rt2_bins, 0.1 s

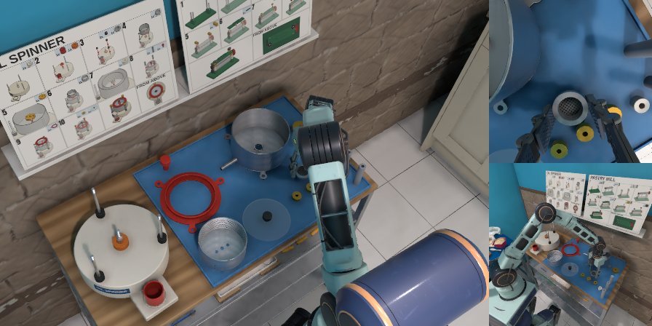R 392 -395 48, 0 0 -100, -61 -80 0, 52. Base. Camera -3 526 1445, 32 -48 -82, -78 -62 6

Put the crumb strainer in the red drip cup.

0 128 128 134 128 128 130 177 128 128 128
